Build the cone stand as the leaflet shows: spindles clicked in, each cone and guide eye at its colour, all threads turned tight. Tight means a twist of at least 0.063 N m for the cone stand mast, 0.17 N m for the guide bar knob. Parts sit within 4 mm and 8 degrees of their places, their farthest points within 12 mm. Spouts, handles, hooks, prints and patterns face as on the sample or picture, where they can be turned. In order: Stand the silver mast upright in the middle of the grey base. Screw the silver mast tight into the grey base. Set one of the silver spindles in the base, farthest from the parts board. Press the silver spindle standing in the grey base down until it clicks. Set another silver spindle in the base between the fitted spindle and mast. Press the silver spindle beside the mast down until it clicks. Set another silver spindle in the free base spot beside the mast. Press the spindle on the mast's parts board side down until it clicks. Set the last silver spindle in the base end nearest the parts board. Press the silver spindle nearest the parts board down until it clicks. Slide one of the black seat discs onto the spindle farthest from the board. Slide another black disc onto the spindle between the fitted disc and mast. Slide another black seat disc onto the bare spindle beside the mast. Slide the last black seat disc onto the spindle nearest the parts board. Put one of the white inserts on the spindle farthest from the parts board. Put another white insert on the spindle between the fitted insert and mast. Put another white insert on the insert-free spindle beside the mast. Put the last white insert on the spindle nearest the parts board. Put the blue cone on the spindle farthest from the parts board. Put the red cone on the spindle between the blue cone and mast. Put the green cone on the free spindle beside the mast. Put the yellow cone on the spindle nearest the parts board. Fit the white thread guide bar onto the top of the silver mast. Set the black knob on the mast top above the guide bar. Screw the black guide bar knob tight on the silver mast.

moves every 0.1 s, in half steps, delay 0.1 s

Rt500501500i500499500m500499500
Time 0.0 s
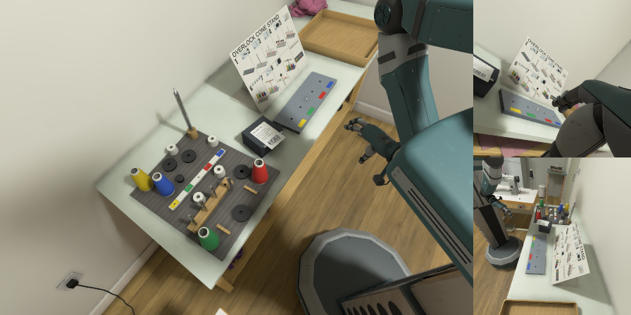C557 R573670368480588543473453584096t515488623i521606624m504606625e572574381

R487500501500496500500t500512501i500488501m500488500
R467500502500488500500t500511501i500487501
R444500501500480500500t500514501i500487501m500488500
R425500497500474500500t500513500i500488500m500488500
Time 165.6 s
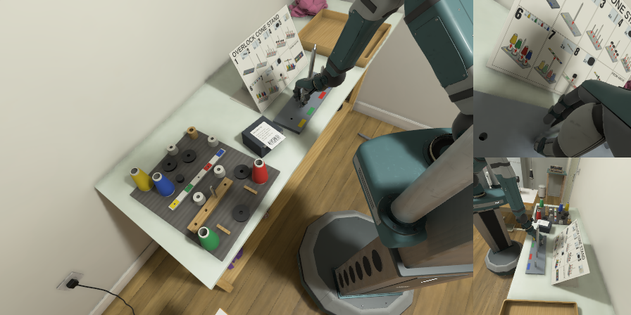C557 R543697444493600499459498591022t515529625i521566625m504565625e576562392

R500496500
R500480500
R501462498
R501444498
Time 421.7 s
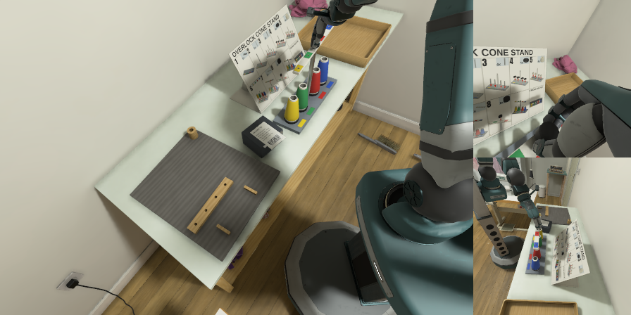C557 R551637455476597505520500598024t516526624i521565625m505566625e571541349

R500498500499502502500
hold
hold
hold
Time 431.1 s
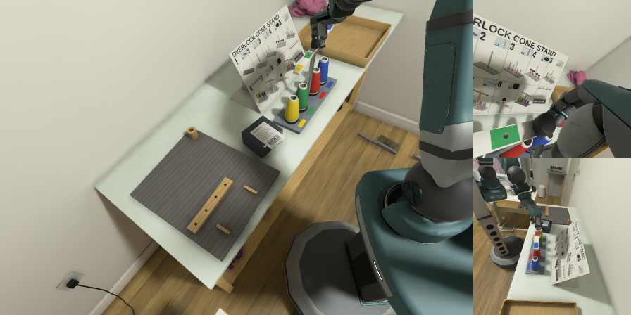C557 R555637453500600500488500599042t516518625i521577626m504575625e571540348

R480502536498498499500m500501500
R461502500500494500500
R449498489502490501500
R447498496502492501500t506504500
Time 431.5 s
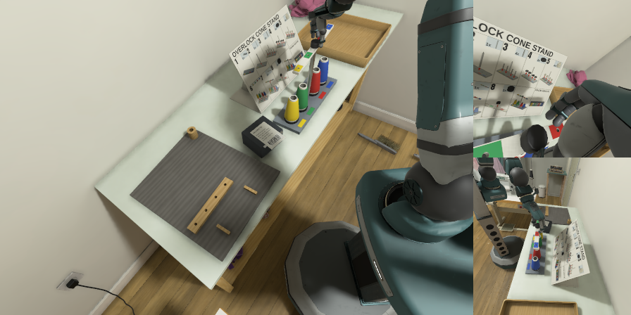C557 R554638460500600499488501599044t511516625i521575626m504575625e570544353

R466500479500494500500t505506500
R495500449t503506499
R522496458500502500500t500501500
R540498490500508500500
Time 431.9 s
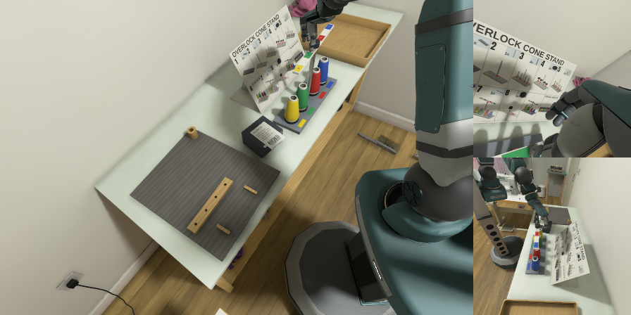C557 R546637453500600500482500598041t516519625i521575626m504575625e568541349

R549504509500510500500
R551502510500510500500t499499500m500495499
R533498530m500498500
R508500554
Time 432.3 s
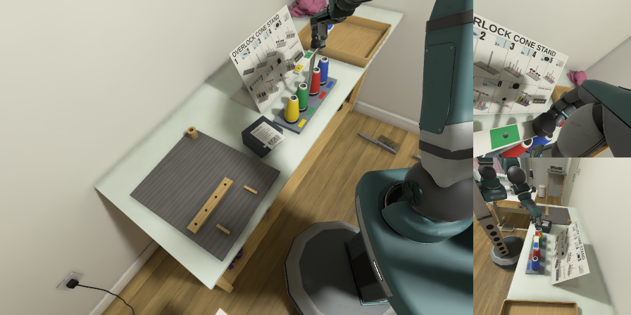C557 R555637453500600500488500599042t516519625i521577626m504576625e571540348

R480504536498498499500
R459502497500494500500
R449496489502492501500
R447498496502492501500t506504500
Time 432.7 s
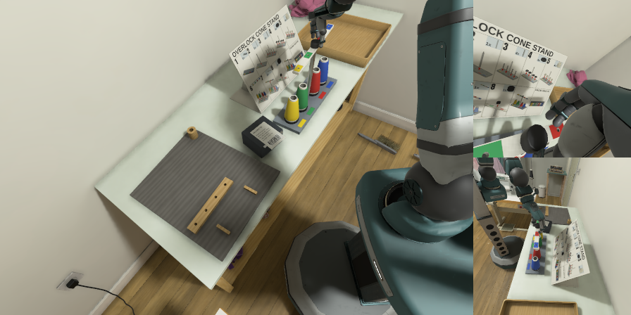C557 R552638459500600499487501599045t510515624i521575626m504575625e570544353

R466502479500494500500t505506500
R495502449t503506500
R522496458500502500500t500501500
R540498490500506500500
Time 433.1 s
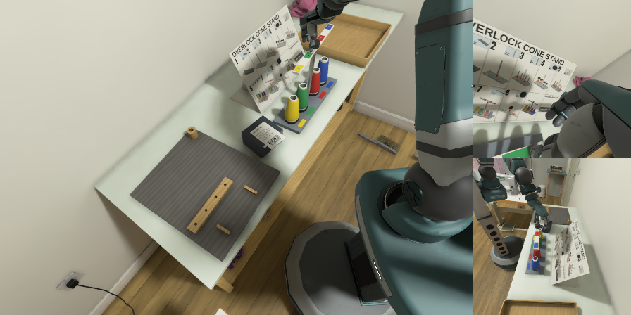C557 R546638453500600500483500598041t516519625i521575626m504575625e568541350

R549502509500510500500
R553502510500510500500t499499500m500496499
R533498530500506500500
R508500554
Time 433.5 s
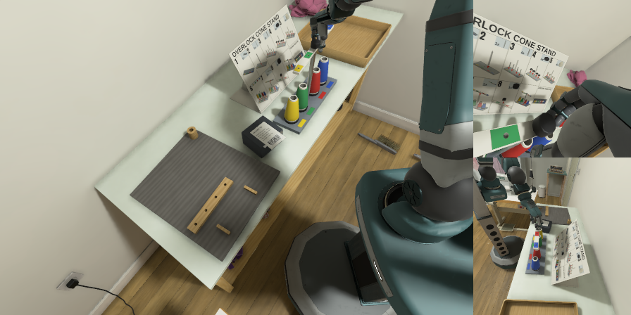C557 R555637453500600500488500599042t516519625i521577626m504575626e571540349

R481502534498498499500
R461502498500494500500
R449496489502490501500
R445498496502490501500t506504500
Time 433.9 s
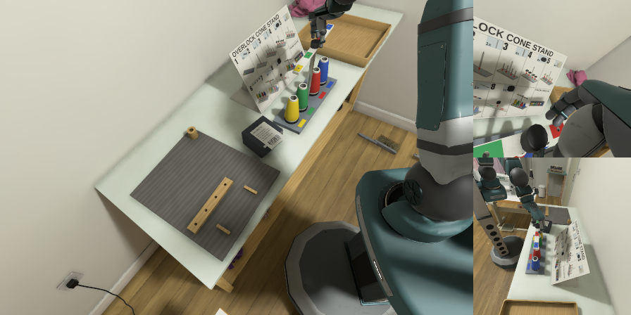C557 R553638459500600499487501599044t510515624i521575626m504575625e570544353

R466500479500494500500t505506500
R495500449
R522496458500504500500t500501500
R540498490500508500500t499499500
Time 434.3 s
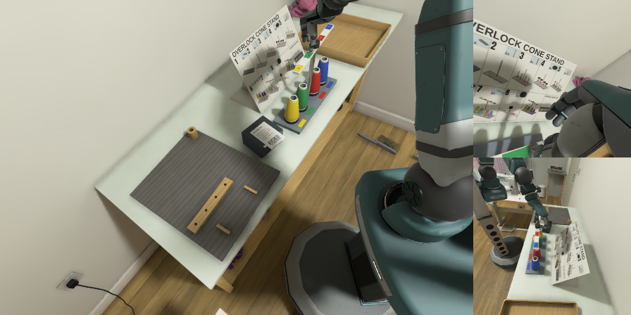C557 R546638453500600500482500598041t516519625i521575626m504575625e568541349

R549504509500510500500
R553502510500510500500
R533498530
R508500554
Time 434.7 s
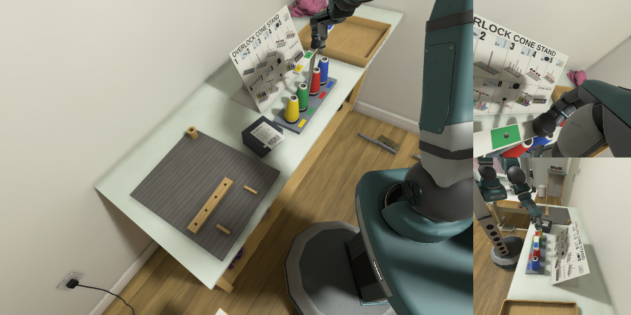C557 R555637453500600500488500599042t515519625i521577626m504575625e571540349

R480502536498496499500
R461500498500492500500
R449496489502492501500
R447498496502492501500t506504500
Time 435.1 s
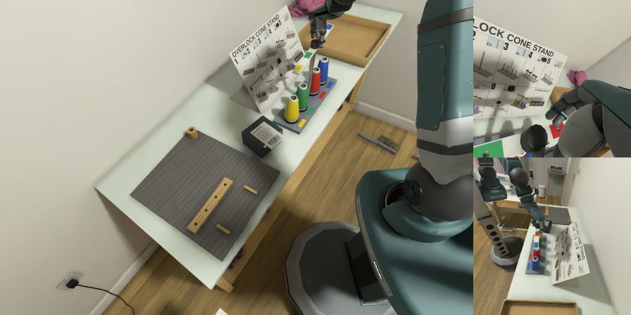C557 R552638459500600499487501599045t510515624i521575626m504575625e570544353

R466502479500494500500t505506500
R495500449t503506499
R522496458500504500500t500501500
R540498490500508500500
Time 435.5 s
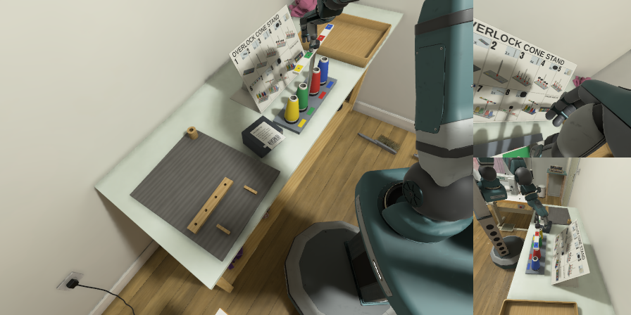C557 R546638453500600500482500598041t516519624i521575626m504575625e568541349

R549502509500510500500
R552502506500510500500t499499500
R530498510
R503498519498500499500
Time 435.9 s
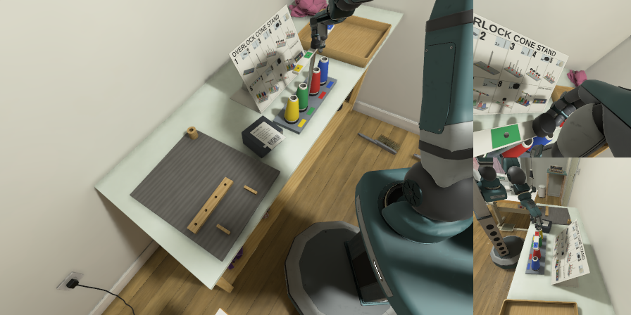C557 R555638453500600500488500599042t516519625i521578626m504575625e571540348

R479498517498496499500
R470496504500494500500
R481494495
hold
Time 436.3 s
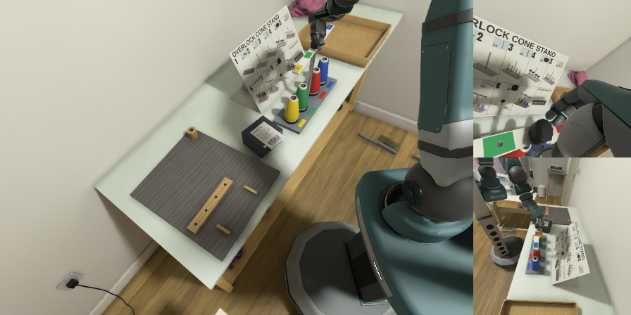C557 R552637455500600499487501599041t515518624i521575626m504575625e570542350

hold
hold
R514502504500502500500
R528506510500506500500
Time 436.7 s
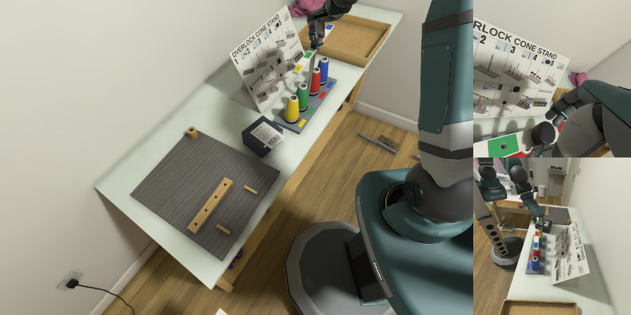C557 R551637455500600500486500599041t515518624i521575626m504575625e570542350

R527506524
R514502533
R486500513500498500500
R462500488500494500500
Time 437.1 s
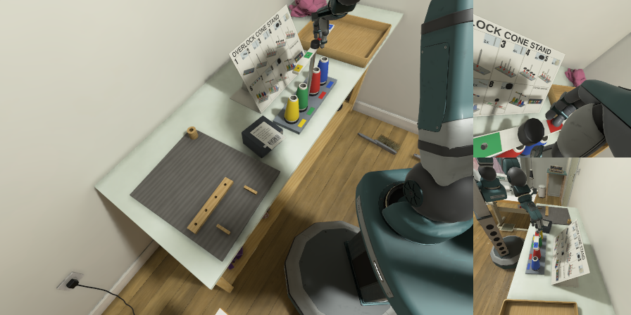C557 R556637459500600500489500599041t515518624i521575626m504575625e571544353

R449498490502490501500
R447498498502492501500t506502500
R465500476500494500500t508505500
R495500449t505506500
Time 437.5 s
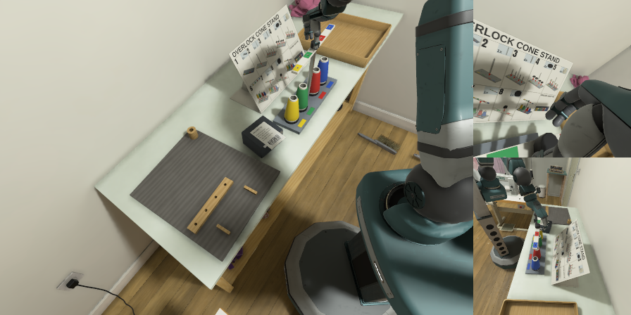C557 R547637458500600500483500599045t513514625i521575626m504575625e568544353

R523496461500504500500t501502500
R540498490500508500500t499500500
R550504507500510500500t498499500m499498499
R557502511500510500500m498495499
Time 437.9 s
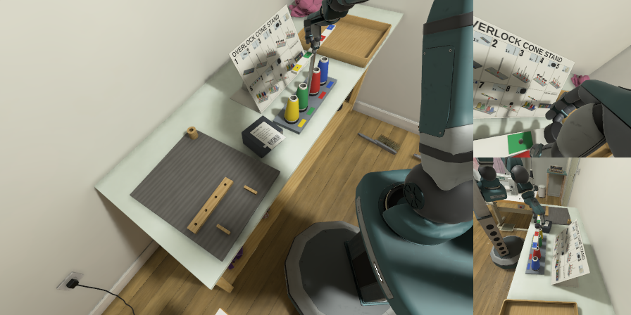C557 R549637451500600500484500599043t517519624i521575626m505579626e569540348

R537498531500506500500m499497499
R508500554m500499500
R480502536498498499500
R461500498500494500500
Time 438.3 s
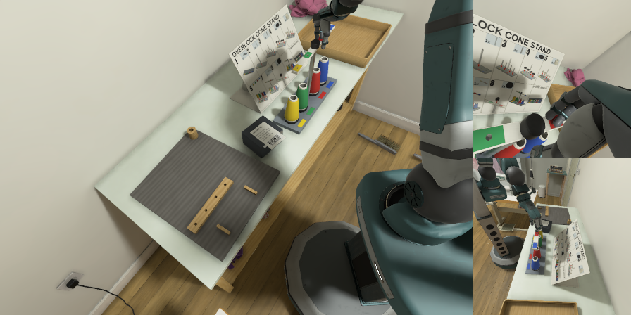C557 R556637458500600500489500599041t515519624i521575626m504575625e571543353

R449496489502490501500m500501500
R445498496502490501500t506502500
R464502478500494500500t507505500
R497502449t505506500
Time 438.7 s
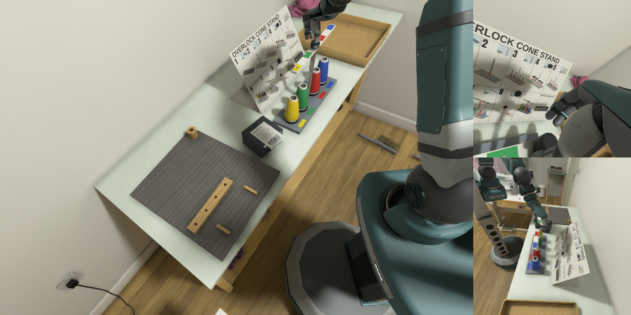C557 R547637458500600500483500599045t513515624i521575626m504575625e568544353

R523496459500504500500t501502500
R540496490500508500500t499500500
R549502509498510499500t498499500
R554502506500510500500m499495499
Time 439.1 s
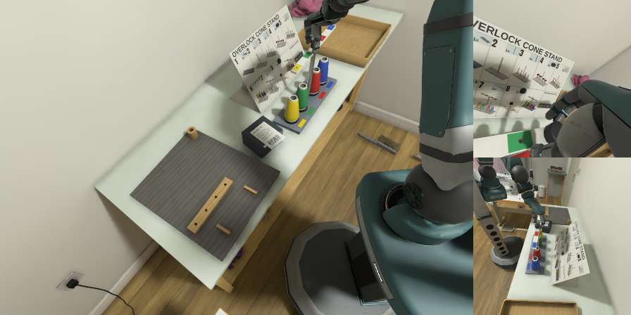C557 R549637451500600500485500599043t517519624i521575626m505580626e569540348

R530498510m500497500
R503498519500500500500i500497500m500499500
R481498518498496499500
R472496505500494500500
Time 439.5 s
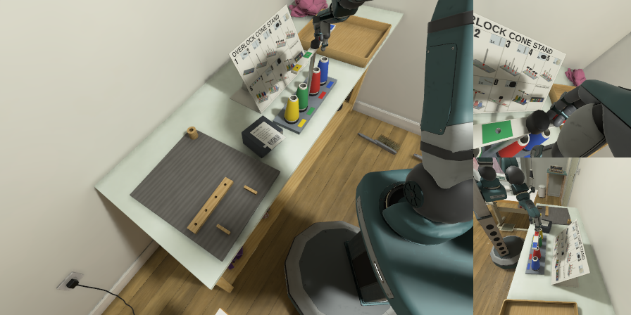C557 R555637454500600500489500599041t515519624i521575626m504575625e571541350

R481494495
Ri500501500
hold
hold
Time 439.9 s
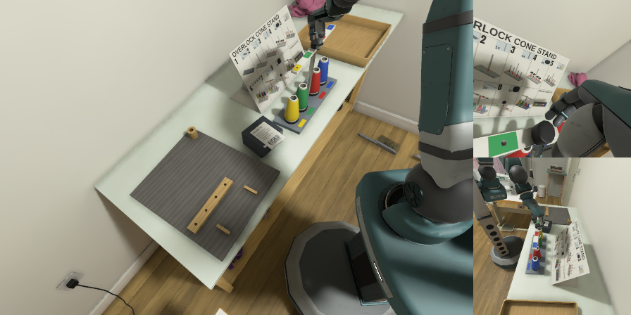C557 R552636455500600500486500599041t515519624i521575626m504575625e570542350

R497502497501494496500
R495504497500488492500
R496504499501484490500
R498502499504480486500
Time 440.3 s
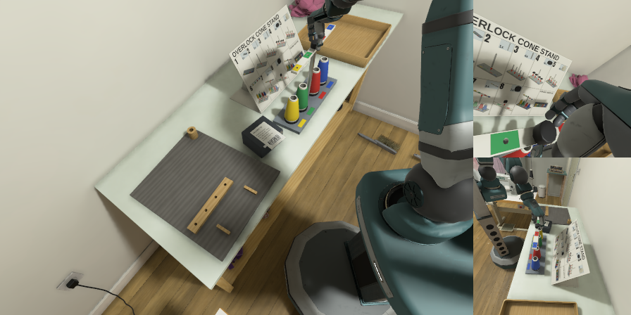C557 R551637454503600500482500598041t515519624i521575626m504575625e569542350

R499500498504478485500
R497500497504478485500
R496500499506476485500
R498500499507476483500
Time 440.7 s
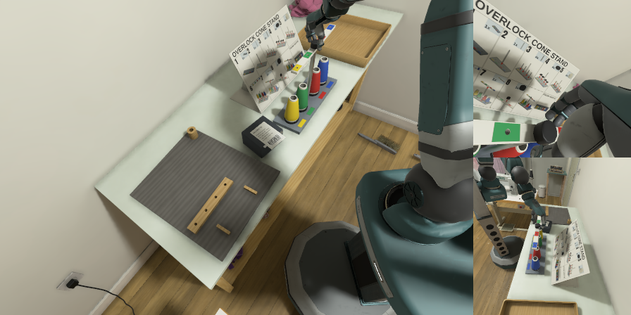C557 R551637454514599504466500594041t515519624i521575626m504575625e569542350

R499500498506480485500
R499500496505484489500t500505500i500494500m500495500
R499500498505486491500
R498500499504490493500t500505500i500494500m500495500
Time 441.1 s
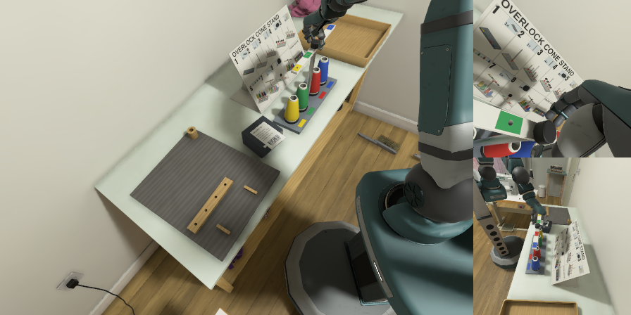C557 R551637454523597512452501588040t515519624i521574626m504574625e568541349

R498502499503494497500t500504500i500494500m500495500
Rt500504500i500494500m500495500
Rt500504500i500494500m500495500
Rt500505500i500499500m501500500
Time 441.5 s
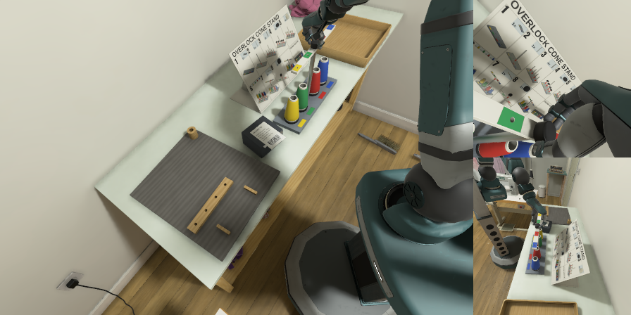C557 R551637454526595515448500585027t515525625i521567626m504568625e568541349

R501500498t500508498i499493498m500498499
Rt501516495i499487496m500495498
Rt502523493i499482494m500491497
Rt502522493
R502498501497506503500t502523493i499482494m501491497
R502498501495512509500
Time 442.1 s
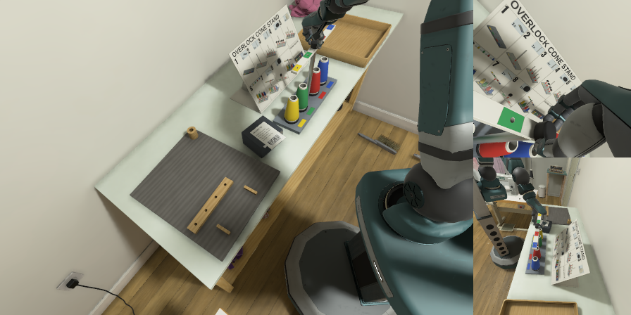C557 R551638454526595515448500585023t515528624i521566626m504566625e568541349

R502498501494518513500
R504498501492522514500
R504498501491524516500
R506498502493526517500
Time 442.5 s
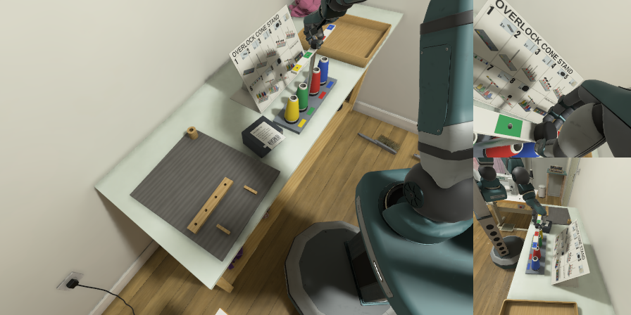C557 R551638454518598508459500591023t514528624i521565626m504566625e569541350

R506498502495526517500
R506498500495526517500t506523493
R508498500497528518500
R508498500497528518500t509523493
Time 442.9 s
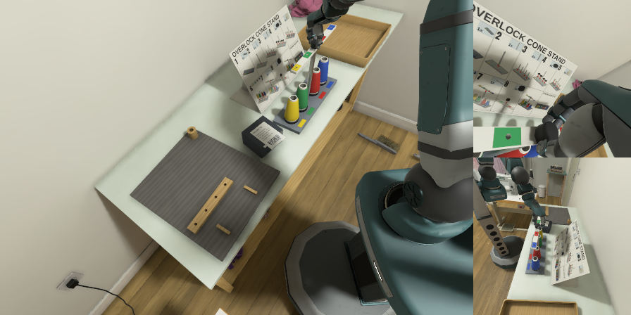C557 R551638454506600501477500597022t511528624i522564626m504566625e569542350

R506496500497526518500
R506498500499528518500
R509498498501528519500
R507498498501528519500
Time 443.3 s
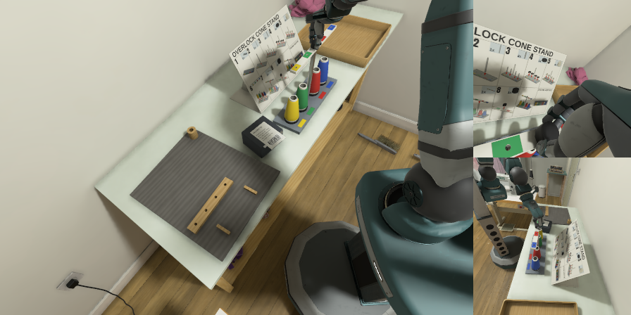C557 R551638455493600500496500600022t512528624i522564626m505566625e570542350

R507498498501526519500t510523492
R509498498503526519500
R507498498503524519500
R507498496504522518500
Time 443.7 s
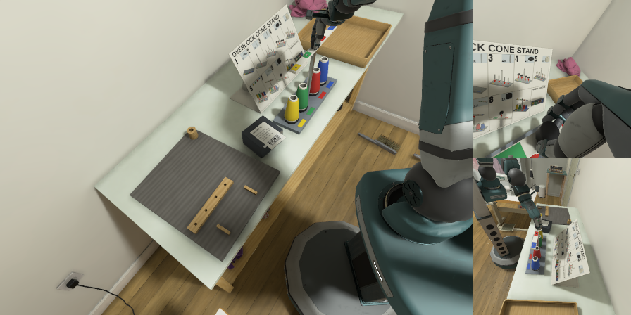C557 R551638455479598503515500599021t512528624i522564626m505566625e571541349

R507498496504518516500t512522492
R507498498503514511500
R507498498500508506500
hold
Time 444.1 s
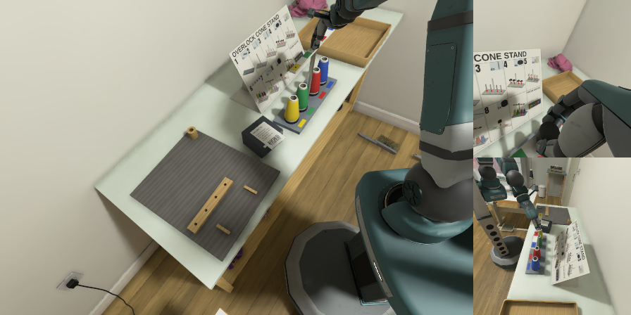C557 R551638455470595509527499596022t513528624i522564626m505566624e571540348

Rt512523492m499491498
hold
Rt509518495i499488496m499493499
R505498497498498499500t502506499i499496499m500498500
R505498497497494495500t499499500i500501500m500501500
R505498497496494493500i500501500
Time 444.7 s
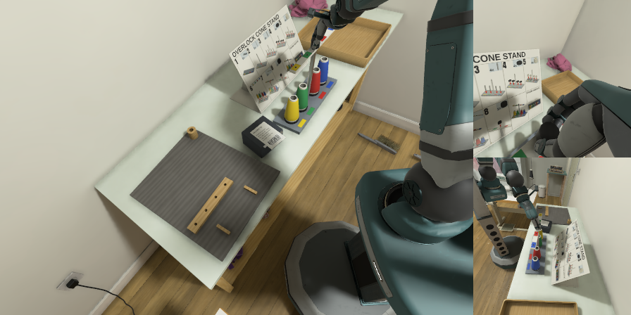C557 R551638455470595509527499596023t514527624i522564626m505566624e571540348

R503498497498494493500
R502498499499496496500t500499500i500501500m500501500
Rt500494500i500507499m500506500
Rt501491500i499511499m500510500
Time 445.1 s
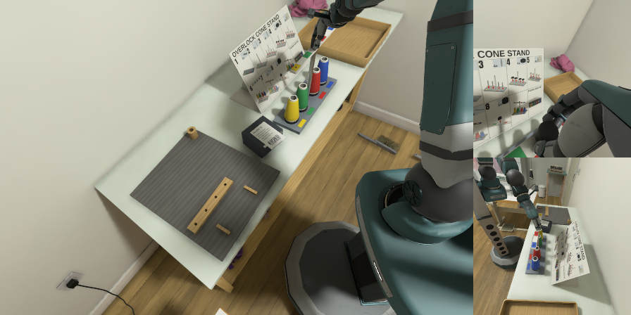C557 R551638455474596507522499598027t514526624i522567626m505569625e571540348

Rt501493500m500507501
Rt501497500i499504500m500502501
Ri500499500
Ri500498500m499498500
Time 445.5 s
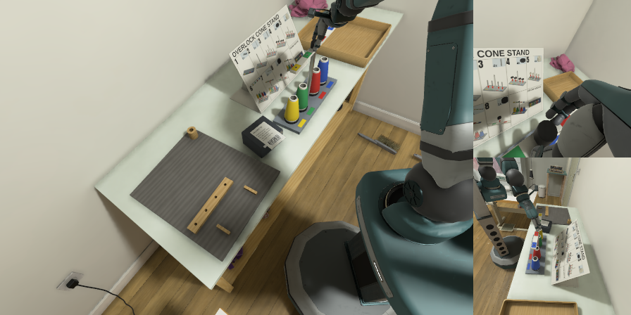C557 R552637455474596506522499598043t514518624i521577625m505576626e571540348

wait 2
R500500500498498499500
R498500499497494495500
R498500499498488491500
R498500501498482485500
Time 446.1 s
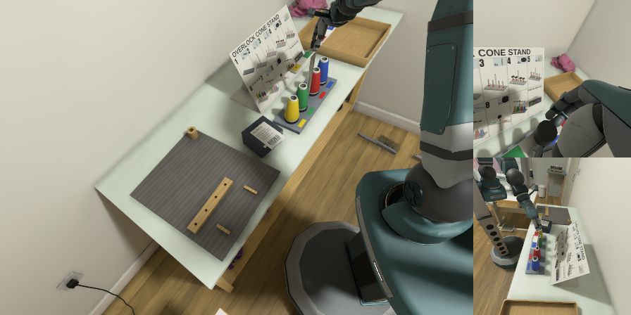C557 R552637454475597505520500598042t515518624i521575625m504575625e571540349

R498498501498478483500
R496498501499476481500
R496500501499474481500
R496500501499474481500
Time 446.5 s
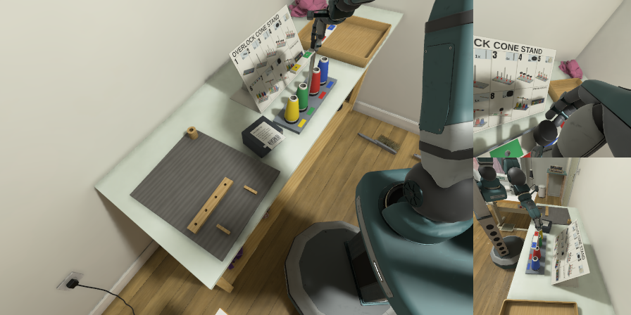C557 R551637454487599501504500600042t515518624i521575625m504575625e570541349

R496500499501474482500
R496498499503472482500
R496498499503472480500
R496500499503474482500
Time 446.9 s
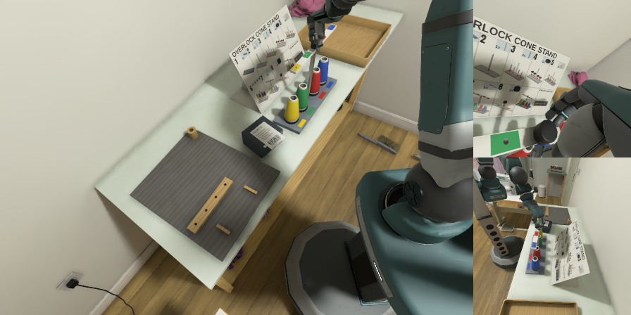C557 R551637454501600500484500599042t515518624i521575625m504575625e570542350

R497502497505474483500
R497502497507474483500
R497500497507474483500
R497500497507476483500
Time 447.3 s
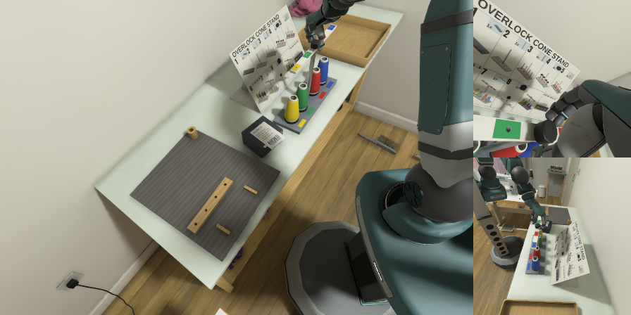C557 R551638454515599505465500594042t515518624i521575625m504575625e569541350

R499500498506478485500t501504500i500495500m500495500
R499500498505484489500
R499500498504488493500t500504500i500495500m500495500
R498500499503494497500t500504500i500495500m500495500
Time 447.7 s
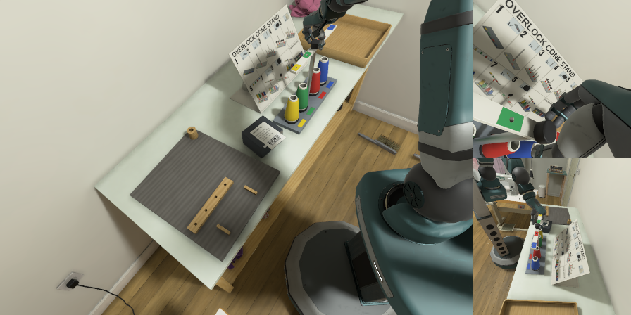C557 R551637454524596513450501587036t515521624i521572625m504571625e568541349

Ri500495500m500495500
R500500500500500500500t500504500i499500500m500495500
Rt500504500i500501500m500500499
Rt500504500m500500499
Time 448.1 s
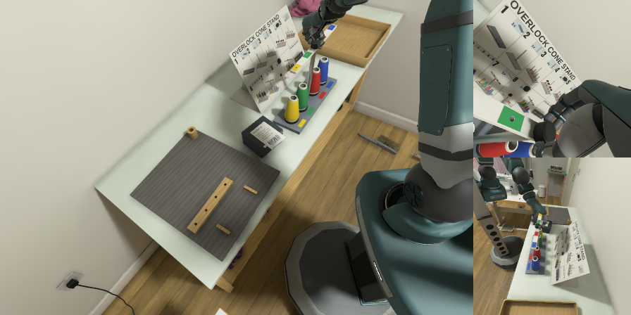C557 R551637454526596515448501586029t515524624i521568626m504567626e568541349

Rt500499500i500498500m500498500
Rt500505499i500493499m501494499
Rt501512497i499490497m501492498
R500500500497506503500t502518495i499488496m501492497
R502500499495514509500t502519494i499487496
R502498501494520515500t502521493i500487496m500492497
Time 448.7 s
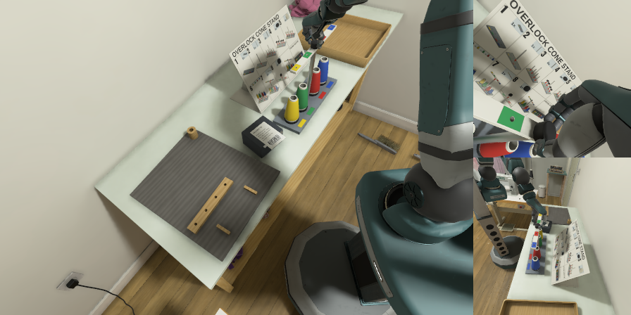C557 R551638454525596514450501586024t515527624i521567625m504566625e568541349

R504496501491524516500t502521493i500486496
R504496501493526519500m500491497
R504496501493528519500
R506496502495528519500
